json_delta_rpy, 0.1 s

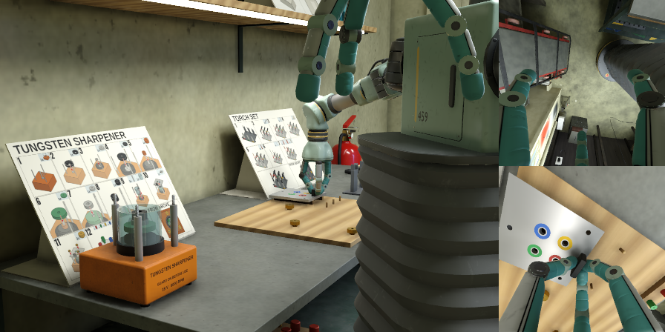R 68 -797 50, 0 0 -100, -77 64 0, 7, tips 0 -16 146, 4 5 146, -10 6 145. L 345 357 387, 0 0 -100, 0 -100 0, 142, tips 0 82 147, 71 -41 147, -71 -41 147. Base. Camera 537 852 397, -16 -97 -16, -99 16 0

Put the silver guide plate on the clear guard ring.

{"right": {"grip": 0.23, "thumb": {"thumb_x": 0.0, "thumb_y": 7.6, "thumb_z": -6.8}, "index": {"index_x": -7.0, "index_y": -4.1, "index_z": -10.3}, "middle": {"middle_x": 7.1, "middle_y": -4.0, "middle_z": -9.9}}}
